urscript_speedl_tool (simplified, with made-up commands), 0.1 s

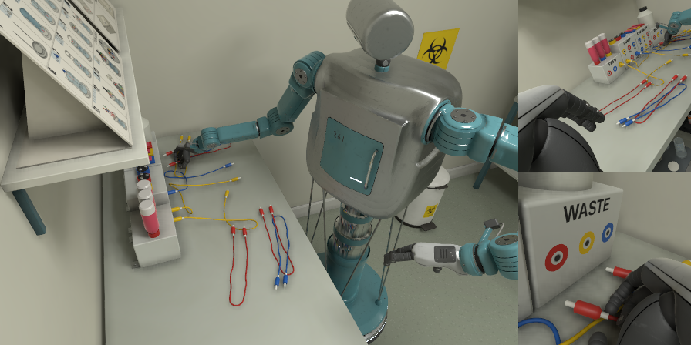R -346 977 1225, -44 85 -28, -55 0 84, 13, tips 18 28 106, 18 68 107, 6 45 73. L 361 727 539, -9 92 37, 98 15 -14, 96, tips 15 12 123, 21 -106 124, 4 -106 125. Base. Camera 978, 0 64 77, 100 0 0

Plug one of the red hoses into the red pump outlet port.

right: speedl(in_tool([-0.012, -0.003, -0.064, 0.00, 0.00, 0.00]), a=5)
right: rq_move(218)
right: set_thumb([0.000, 0.000, 0.000])
right: set_index([0.000, 0.000, 0.000])
right: set_middle([0.000, 0.000, 0.000])
left: speedl(in_tool([0.000, 0.000, 0.000, 0.00, 0.00, 0.00]), a=5)
left: rq_move(0)
left: set_thumb([0.000, 0.000, 0.000])
left: set_index([0.000, 0.000, 0.000])
left: set_middle([0.000, 0.000, 0.000])
set_base([0.000, 0.000, 0.00])
